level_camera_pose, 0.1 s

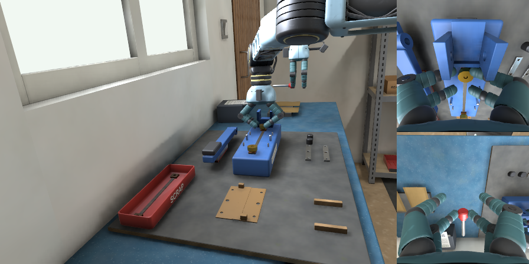R 341 172 1013, 0 100 0, -35 0 -94, 57, tips 19 -37 131, 19 37 131, -19 16 131, -19 -16 131. L 164 270 817, -5 99 -13, 94 0 -35, 19, tips 19 18 109, 19 -17 109, -19 -17 109, -19 17 109. Base. Camera 336, -3 30 95, 99 10 0
R585543503500600500465500406057t500500500i500500500m500500500r500500500 L541567454495599487594500465019t500500500i500500500m500500500r500500500 B500500500

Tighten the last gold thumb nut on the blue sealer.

R585543503500600500465500406058m500483493r500517493 L539567446495599487594500465018t500499499i500500499
